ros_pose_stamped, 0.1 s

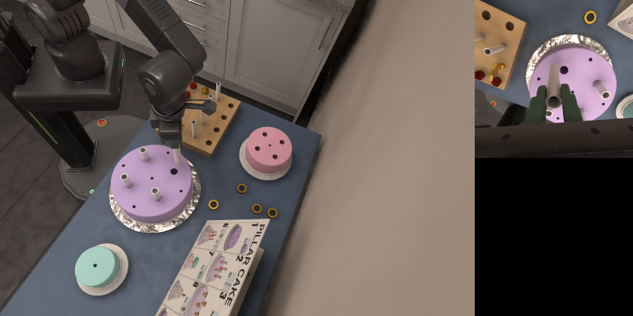R 371 -363 233, 0 1 -100, 0 -100 -1, 18. Base. Camera 427 -753 869, 14 46 -88, 99 -9 11
pose: {position: {x: 0.3706, y: -0.3629, z: 0.2326}, orientation: {x: -1.000, y: -0.001, z: -0.001, w: 0.003}}
gripper: {position: 0.0184}
base: {forward: 0.0000, left: 0.0000, turn_left: 0.000}

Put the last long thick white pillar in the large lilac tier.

pose: {position: {x: 0.3568, y: -0.3825, z: 0.2280}, orientation: {x: -1.000, y: 0.000, z: 0.000, w: 0.000}}
gripper: {position: 0.0104}
base: {forward: 0.0001, left: 0.0002, turn_left: 0.000}
